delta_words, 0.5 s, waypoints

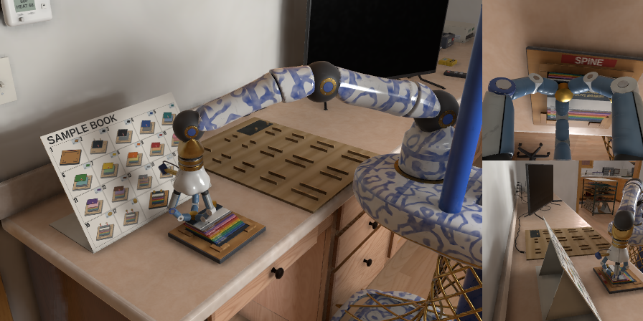R -116 686 1038, 0 100 1, 89 -1 45, 16, tips 0 -15 131, 15 8 132, -13 7 132. Base. Camera 1492, 0 45 89, 100 -1 0

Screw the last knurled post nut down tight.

R left 1 up 1 ccw 35 open 9t500495499i504503499m496503500 B500500500
